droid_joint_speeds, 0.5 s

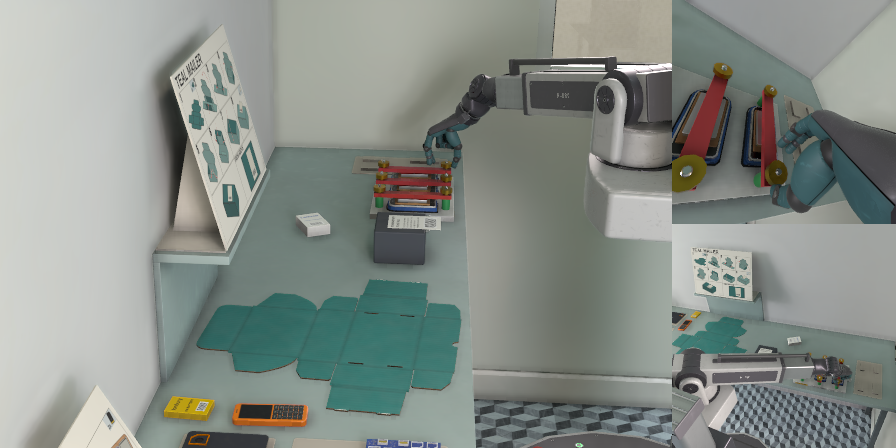R joints 55 77 112 25 -47 -43, 484 -510 68, 0 0 -100, 91 -41 0, 47, tips 6 15 121, 23 77 123, 6 77 123, -9 31 79, -18 32 70. Torso joints 697. Base. Camera 249 2149 941, 17 -91 -37, -98 -19 0

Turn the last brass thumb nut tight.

[-0.02, 0.02, 0.067, -0.02, -0.01, 0.04, 0.52, 0.010, 0.006, -0.002, 0.000, 0.000, 0.000, 0.000, 0.000, 0.000, 0.000, 0.000, 0.000, 0.000, 0.000, 0.000, 0.000, 0.000, 0.000, 0.000]
